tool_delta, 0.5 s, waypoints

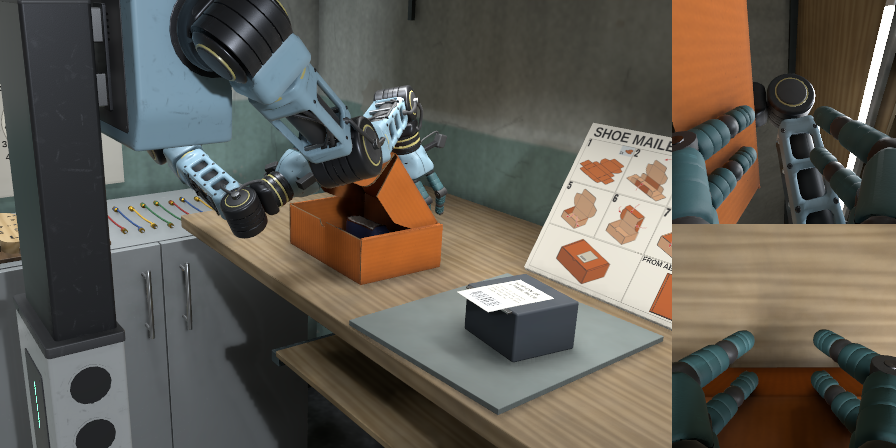R 175 418 1409, 29 94 18, 53 0 -85, 43, tips 19 -29 131, 19 30 131, -19 30 131, -19 -29 131. L 14 273 1326, 75 -46 48, -39 -89 -24, 43, tips 19 29 131, 19 -29 131, -19 -31 131, -19 29 131. Base. Camera 1376, 0 31 95, 100 -1 0

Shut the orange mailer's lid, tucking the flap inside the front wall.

R498500501i500500500m500500500r500500500 L501475495554500500501i500499501m500499499r500500500 B500500500
